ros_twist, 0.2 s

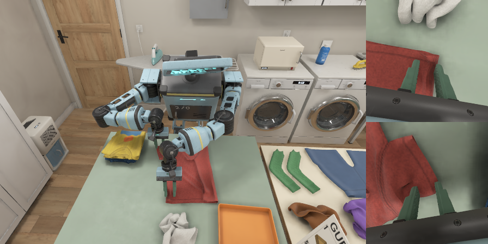R 369 -165 26, 0 1 -100, 7 -100 -1, 29. L 672 -70 30, 46 4 -89, 7 -100 -1, 27. Base. Camera 1199 37 869, -78 -6 -62, -7 100 -1

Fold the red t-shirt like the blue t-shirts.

right_twist: {linear: {x: -0.001, y: 0.001, z: -0.050}, angular: {x: -0.04, y: -0.02, z: 0.00}}
right_gripper: {position: 0.029}
left_twist: {linear: {x: 0.001, y: 0.002, z: -0.052}, angular: {x: 0.00, y: 0.00, z: 0.00}}
left_gripper: {position: 0.027}
cmd_vel: {linear: {x: 0.000, y: 0.000}, angular: {z: 0.00}}
